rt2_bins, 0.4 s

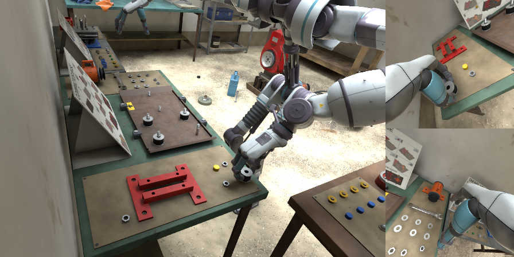R 626 -466 258, 0 0 -100, 99 -15 0, 119, tips 21 -14 152, 30 130 154, 6 130 155. L 493 435 43, 0 0 -100, -100 0 0, 33, tips 21 -30 153, 33 -82 155, 9 -85 155. Base. Camera 979 856 608, -42 -70 -57, -89 44 12

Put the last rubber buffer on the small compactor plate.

0 128 128 128 128 128 128 0 128 128 128 128 128 128 128 128 128 135 81 143 128 128 128 216 128 126 128 128 129 127 128 129 127 128 128 128
